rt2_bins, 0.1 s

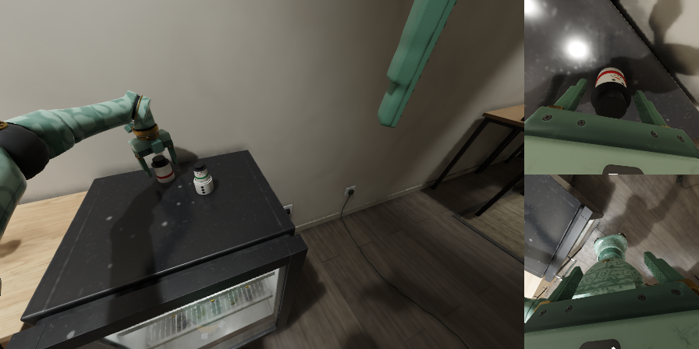R 338 -84 1270, 0 0 -100, 0 -100 0, 110. L 572 526 930, 0 -1 -100, 93 -37 1, 85. Base. Camera 177 26 1315, 75 24 -62, 31 -95 0

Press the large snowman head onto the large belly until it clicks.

0 128 128 128 128 128 128 0 128 128 128 128 128 128 152 128 128 128
